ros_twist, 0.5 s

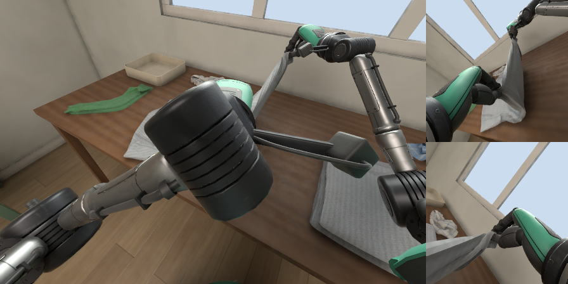R 709 -410 1073, 67 1 -74, 74 1 67, 0, tips 17 38 125, 21 52 126, 5 49 126, -12 47 121, -28 49 109. L 375 -110 1070, 40 -15 -90, -84 32 -43, 0, tips 15 -45 123, 22 -51 126, 4 -48 125, -13 -47 122, -28 -49 110. Base. Head -12 38. Camera 145 -18 1282, 68 -16 -72, -21 -98 3

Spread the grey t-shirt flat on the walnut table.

right_twist: {linear: {x: -0.006, y: 0.000, z: -0.114}, angular: {x: -0.01, y: 0.13, z: 0.04}}
right_gripper: {position: 0.000}
right_thumb: {thumb_x: 0.000, thumb_y: 0.000, thumb_z: 0.000}
right_index: {index_x: 0.000, index_y: 0.000, index_z: 0.000}
right_middle: {middle_x: 0.000, middle_y: 0.000, middle_z: 0.000}
right_ring: {ring_x: 0.000, ring_y: 0.000, ring_z: 0.000}
right_little: {little_x: 0.000, little_y: 0.000, little_z: 0.000}
left_twist: {linear: {x: -0.006, y: -0.003, z: -0.115}, angular: {x: 0.01, y: 0.03, z: 0.06}}
left_gripper: {position: 0.000}
left_thumb: {thumb_x: 0.000, thumb_y: 0.000, thumb_z: 0.000}
left_index: {index_x: 0.000, index_y: 0.000, index_z: 0.000}
left_middle: {middle_x: 0.000, middle_y: 0.000, middle_z: 0.000}
left_ring: {ring_x: 0.000, ring_y: 0.000, ring_z: 0.000}
left_little: {little_x: 0.000, little_y: 0.000, little_z: 0.000}
cmd_vel: {linear: {x: 0.000, y: 0.000}, angular: {z: 0.000}}
head: {pan: 0.00, tilt: 0.00}
